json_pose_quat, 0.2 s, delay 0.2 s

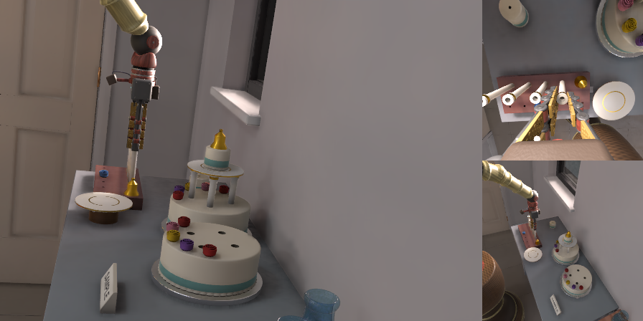R 566 2 163, 0 -1 -100, -38 -92 1, 19. Base. Camera -105 -1398 509, 58 78 -22, 81 -56 15
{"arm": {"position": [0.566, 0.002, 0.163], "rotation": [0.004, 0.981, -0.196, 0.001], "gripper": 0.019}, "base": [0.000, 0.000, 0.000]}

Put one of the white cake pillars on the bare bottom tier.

{"arm": {"position": [0.561, -0.012, 0.230], "rotation": [0.005, 0.981, -0.191, 0.001], "gripper": 0.011}}
